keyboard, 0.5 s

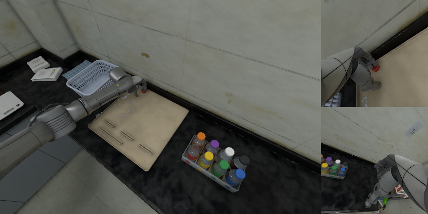R 276 264 -76, 0 100 0, 81 0 58, 104, tips 9 -10 133, 25 112 135, 7 113 135, -11 113 131. L -151 681 639, 0 100 1, -54 1 -84, 50, tips 13 -17 134, 25 -84 135, 7 -84 135, -11 -43 71. Base. Camera 1470, -2 80 60, 100 3 0

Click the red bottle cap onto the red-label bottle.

L> a18 s27 x1 index 1 1 0
